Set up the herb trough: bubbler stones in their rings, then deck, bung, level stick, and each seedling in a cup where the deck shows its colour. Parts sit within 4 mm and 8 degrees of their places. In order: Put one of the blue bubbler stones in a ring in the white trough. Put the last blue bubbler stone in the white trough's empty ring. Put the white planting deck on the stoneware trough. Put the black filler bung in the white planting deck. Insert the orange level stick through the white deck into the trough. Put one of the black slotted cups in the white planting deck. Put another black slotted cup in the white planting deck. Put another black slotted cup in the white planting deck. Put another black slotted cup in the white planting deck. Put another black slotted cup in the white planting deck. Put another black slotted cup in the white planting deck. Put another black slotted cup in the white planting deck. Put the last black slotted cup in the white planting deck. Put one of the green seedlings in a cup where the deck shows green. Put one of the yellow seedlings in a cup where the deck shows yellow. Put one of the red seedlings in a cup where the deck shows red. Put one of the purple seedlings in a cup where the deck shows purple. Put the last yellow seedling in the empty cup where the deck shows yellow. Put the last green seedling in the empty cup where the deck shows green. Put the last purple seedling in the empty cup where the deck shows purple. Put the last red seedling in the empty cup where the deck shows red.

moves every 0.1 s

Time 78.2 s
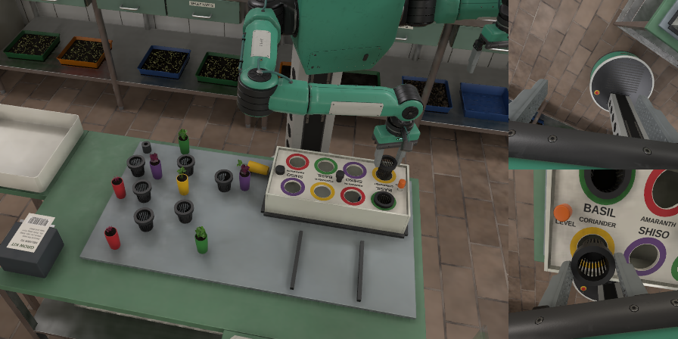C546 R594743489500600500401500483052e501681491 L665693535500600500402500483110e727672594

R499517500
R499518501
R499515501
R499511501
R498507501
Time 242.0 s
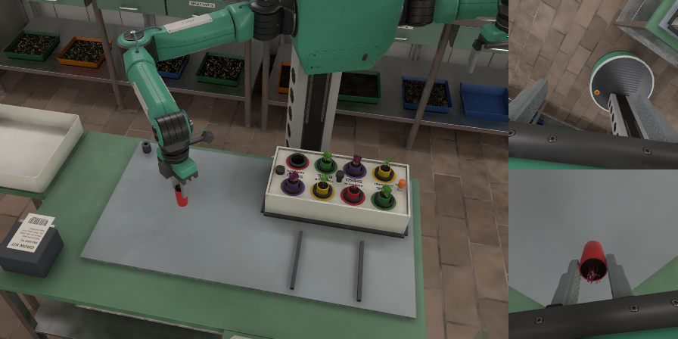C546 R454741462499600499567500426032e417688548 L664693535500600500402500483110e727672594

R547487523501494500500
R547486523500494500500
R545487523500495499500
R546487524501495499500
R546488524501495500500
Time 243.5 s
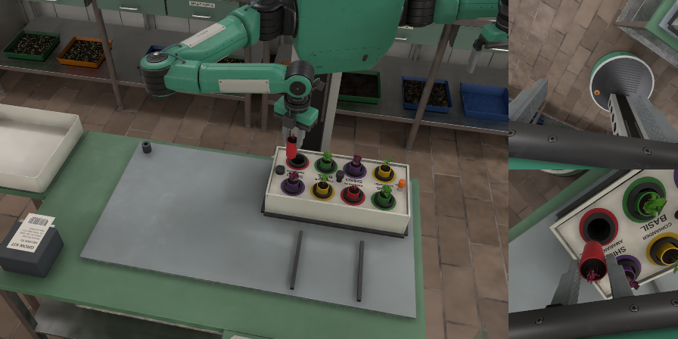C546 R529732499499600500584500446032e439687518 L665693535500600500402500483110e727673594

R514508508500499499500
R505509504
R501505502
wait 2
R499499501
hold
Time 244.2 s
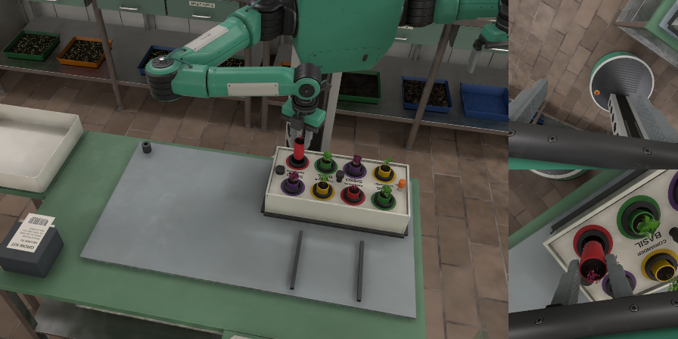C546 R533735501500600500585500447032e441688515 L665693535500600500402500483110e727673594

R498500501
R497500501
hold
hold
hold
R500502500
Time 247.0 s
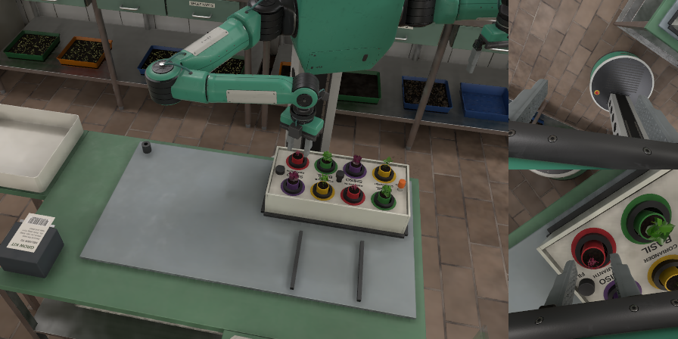C546 R532740501500600500585500447042e441690516 L664693535500600500402500483110e727673594

R489455503
R482459505
R477468506
R476477505
R479486504
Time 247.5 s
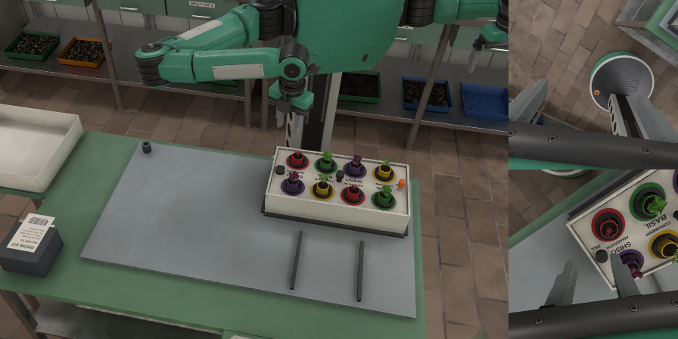C546 R523721502500600500585500447042e434683523 L664693535500600500402500483110e727673594

R484493503
R490497503
R494495502
R498488501
R500484501
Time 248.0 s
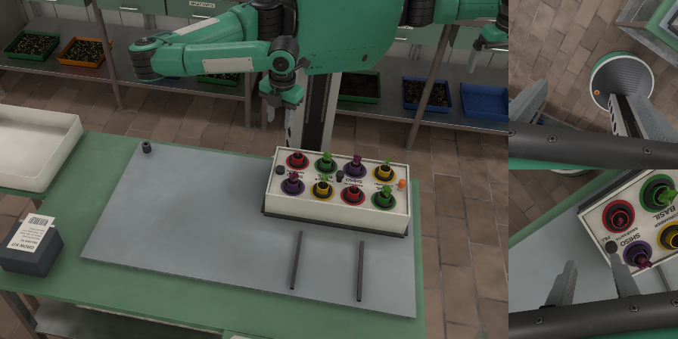C546 R517717503500600500585500447042e430682527 L664693535500600500402500483110e727673594

R500485502
R500490501
hold
R499499501
hold
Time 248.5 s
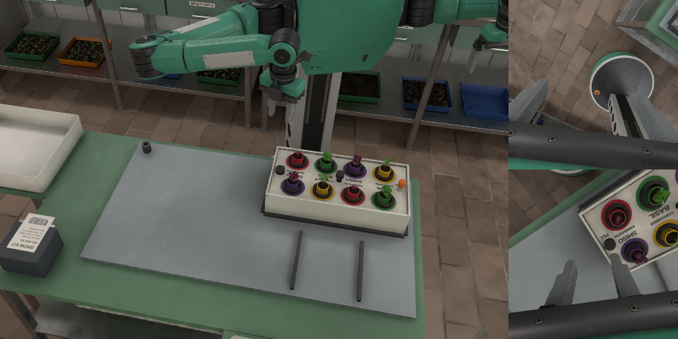C546 R518713503500600500585500447042e431680527 L664693535500600500402500483110e727673594

hold
hold
hold
hold
hold
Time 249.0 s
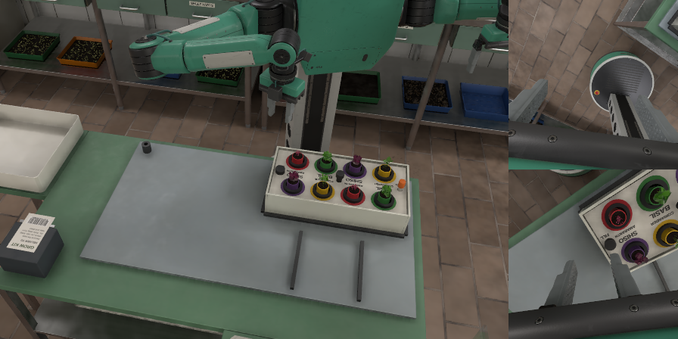C546 R518713503500600500585500447042e431680527 L664693535500600500402500483110e727673594

done
